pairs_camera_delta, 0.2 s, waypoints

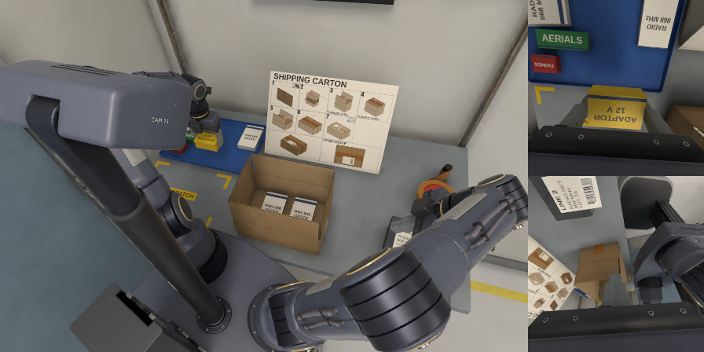R 292 111 737, -43 32 85, -45 74 -50, 0. L -190 -124 1159, 10 59 80, 94 21 -27, 80. Base. Camera 1832, -10 -60 -79

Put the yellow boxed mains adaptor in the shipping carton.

R: position x=+0 y=+0 z=+0 | L: position x=+31 y=+2 z=-55 rotation rx=-0.3 ry=+0.2 rz=-0.1 grip=-10 | base forward=+0 left=+0 turn_left=+0.0
